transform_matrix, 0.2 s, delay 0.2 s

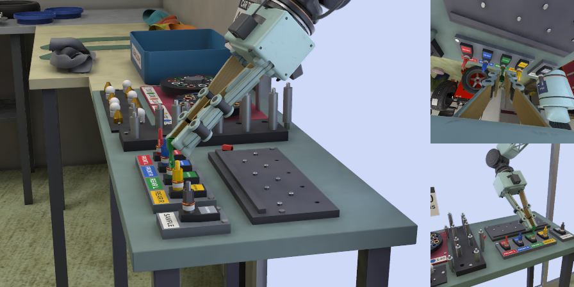R 654 -414 887, -12 70 -71, -99 -17 -1, 14. Camera -410 -229 1208, 93 -20 -29, -21 -98 0
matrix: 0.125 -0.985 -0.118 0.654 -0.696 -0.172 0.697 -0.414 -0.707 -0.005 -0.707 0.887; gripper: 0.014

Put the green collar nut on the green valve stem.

matrix: 0.121 -0.985 -0.122 0.654 -0.697 -0.172 0.696 -0.413 -0.706 0.001 -0.708 0.876; gripper: 0.011
